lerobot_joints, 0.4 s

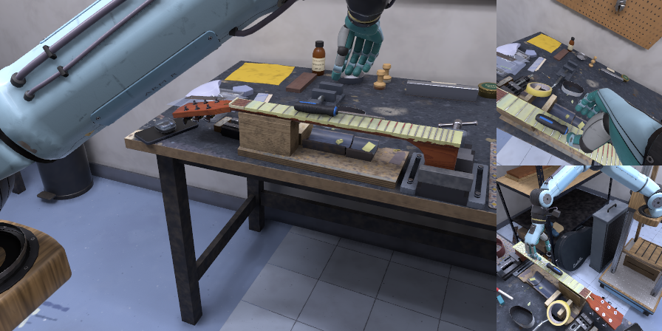R joints 57 56 59 74 -31 43 -2, 922 -308 227, -8 24 -97, 100 0 -9, 45, tips 15 16 124, 21 77 125, 4 77 125, -12 77 122, -28 79 109. Torso joints 587. Camera 8 -535 542, 78 38 -50, 42 -91 -3
{"j1.pos": 57.4, "j2.pos": 56.2, "j3.pos": 58.8, "j4.pos": 73.9, "j5.pos": -31.5, "j6.pos": 43.0, "j7.pos": -2.4, "grip.pos": 47, "thumb_x.pos": 15.5, "thumb_y.pos": 16.5, "thumb_z.pos": 123.8, "index_x.pos": 21.0, "index_y.pos": 76.6, "index_z.pos": 125.2, "middle_x.pos": 4.1, "middle_y.pos": 77.0, "middle_z.pos": 125.0, "ring_x.pos": -12.5, "ring_y.pos": 77.2, "ring_z.pos": 121.8, "little_x.pos": -27.9, "little_y.pos": 79.4, "little_z.pos": 108.8, "t1.pos": 587.3}

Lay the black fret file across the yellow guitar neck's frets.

{"done": true}
